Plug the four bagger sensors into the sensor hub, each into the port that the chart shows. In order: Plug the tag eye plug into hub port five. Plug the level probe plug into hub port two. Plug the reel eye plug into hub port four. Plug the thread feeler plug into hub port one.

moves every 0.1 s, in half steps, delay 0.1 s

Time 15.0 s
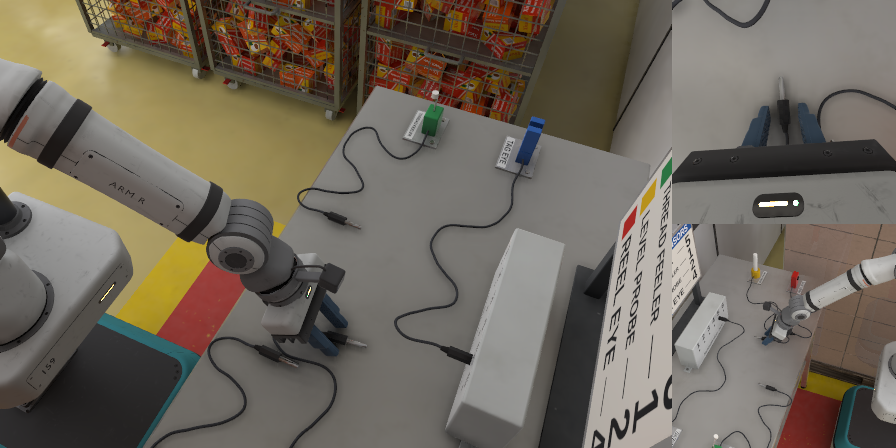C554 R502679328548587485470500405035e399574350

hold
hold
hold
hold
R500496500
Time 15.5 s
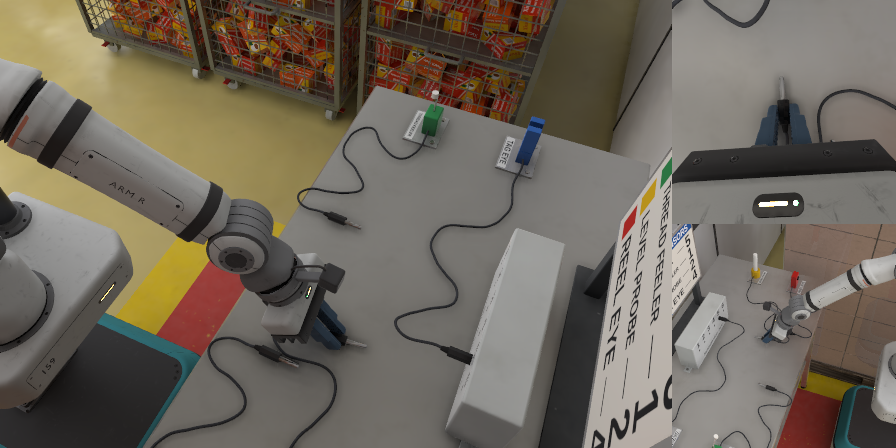C554 R502679328548587485470500405014e399574350

R501478503500502500500
R508454507500504500500
R526432524500506500500
R545424541500508500500
R566432554500510500500
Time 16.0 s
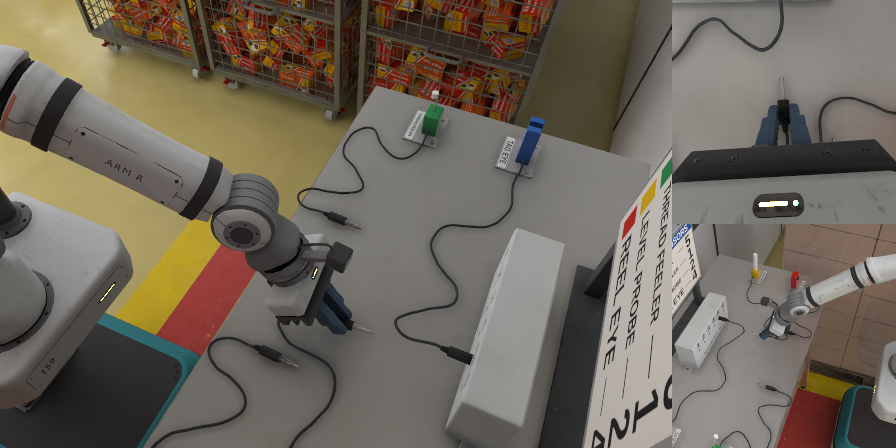C554 R505669331547587483467500406013e397573351

R579450561500510500500
R591472561500510500500
R597486556501508498500
R598500542501506498500
R593510525501506498500
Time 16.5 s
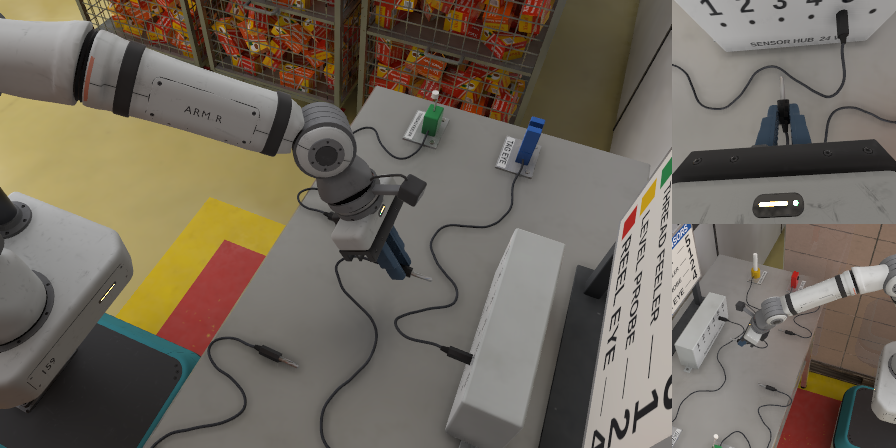C554 R527660346545587479459500409013e410579357

R573514508
R549514498
R523506493
hold
hold
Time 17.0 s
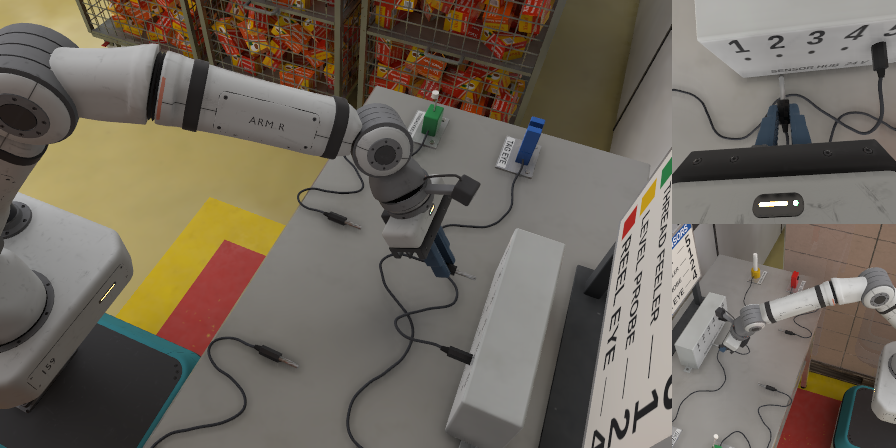C554 R541663347545587479457500410013e424589358

hold
R500500500
R503500499
R515498493
R528498486
R528500486
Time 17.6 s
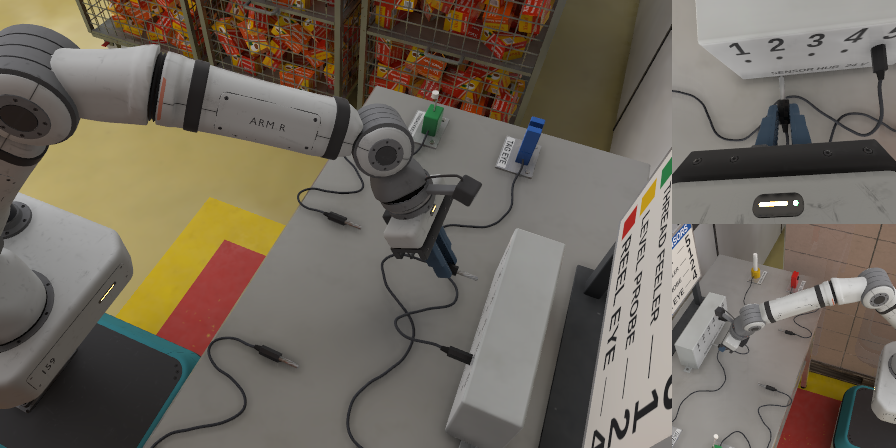C554 R542662346546586479457500410013e425590358

R522498491500498500500
R518498491
R520498490
R525500488
R528500486
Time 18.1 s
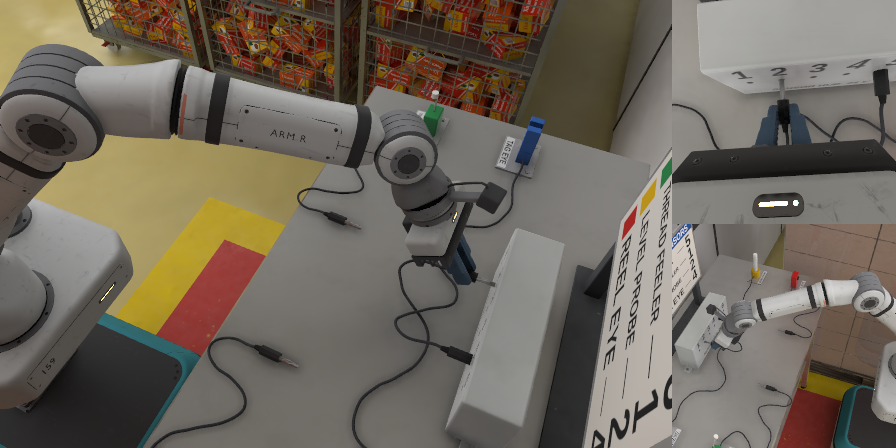C554 R549662343545587479458500409013e430594356

R530500485
R530500485
R528500486
R515500493
R503500499
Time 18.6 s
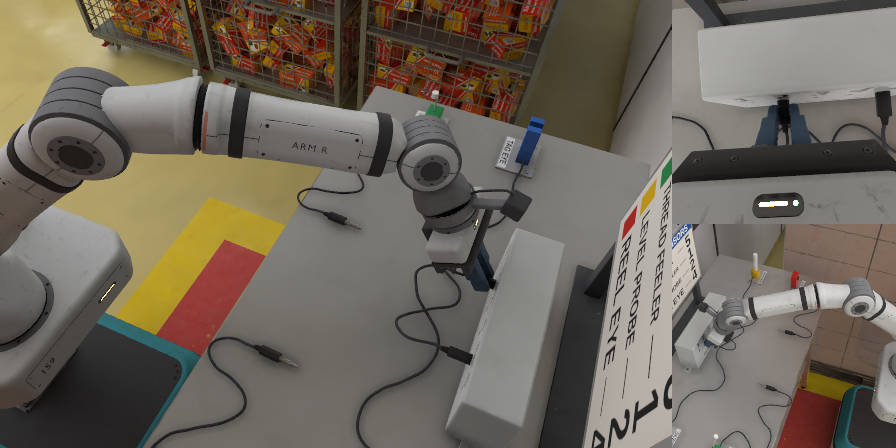C554 R554662341544587479458500409014e436600355

R495500502
R493500502
hold
hold
R493500502501500503521
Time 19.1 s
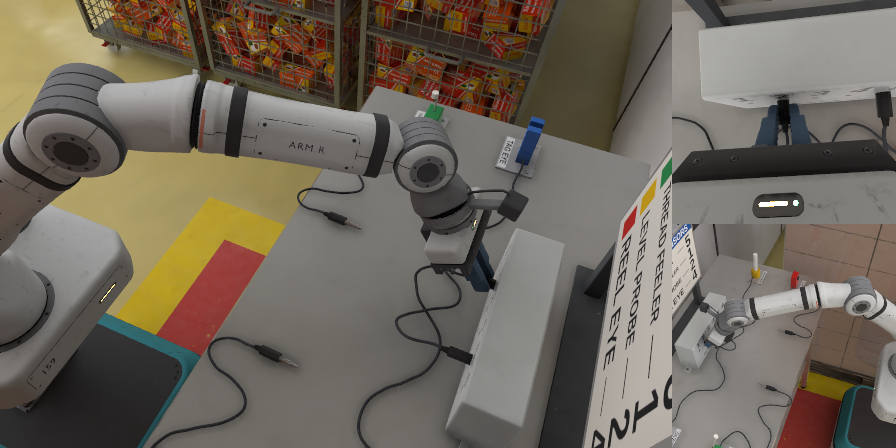C554 R554662341546586479458500409013e434599355

hold
hold
hold
hold
hold
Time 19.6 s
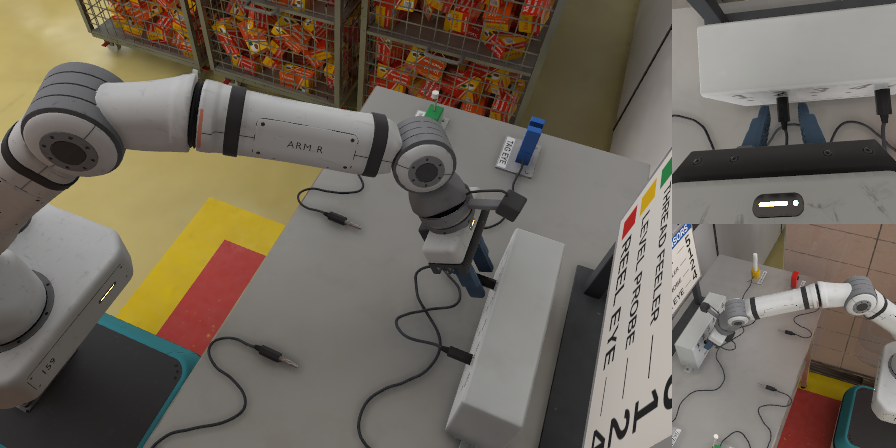C554 R553662341545587479458500409034e434598355

R497496501
R489482501
R473468497500502500500
R444462489
R417468482500502500500
R402478477500502500500
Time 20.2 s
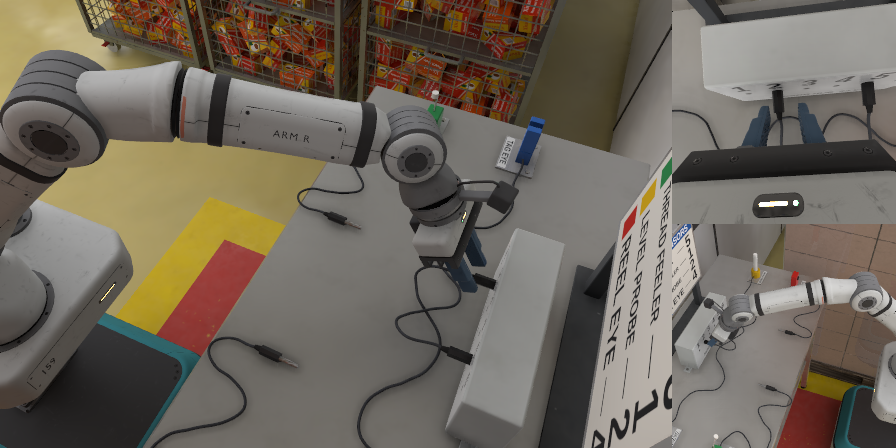C554 R548657341545587479457500410034e429593355

R399488474
R400498472499502502500
R400504472
R400508472499502502500
R400512470
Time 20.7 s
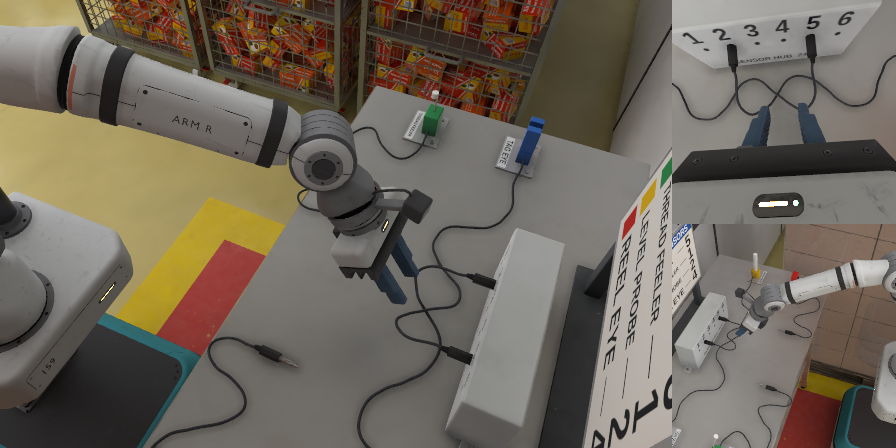C554 R522655334545587478456500410034e407577353

R402516471500504500500
R402520471
R404524472
R404528472499502502500
R410532473
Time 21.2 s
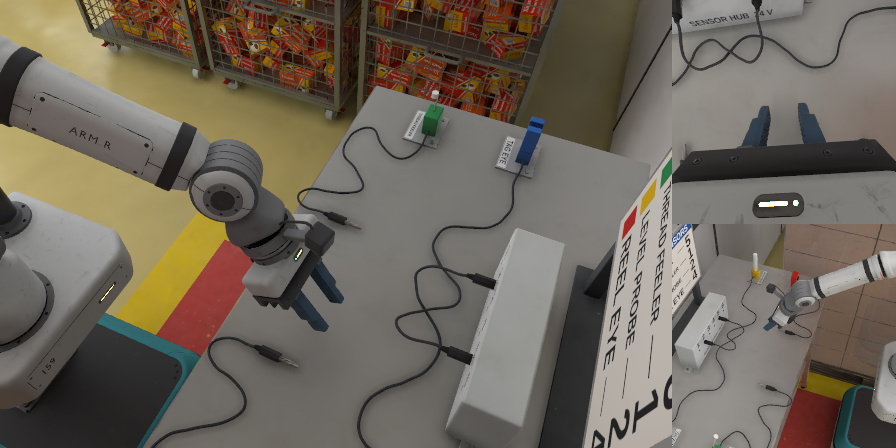C554 R497659327545586477455500411034e387569352

R419534477
R441532482
R461526489499502502500
R483514494
R494504498
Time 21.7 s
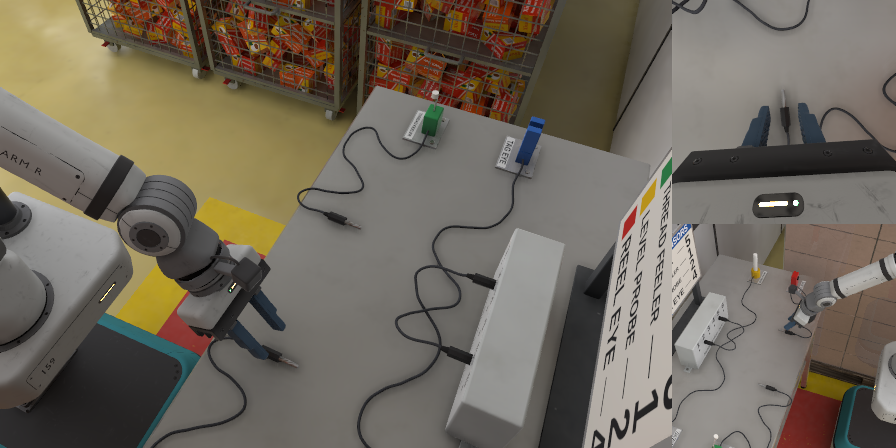C554 R479667322544586477454500411034e376567353

hold
R500500500
R500502500
R499520504502498501500
R500538506502496501500
R500548506500496500500
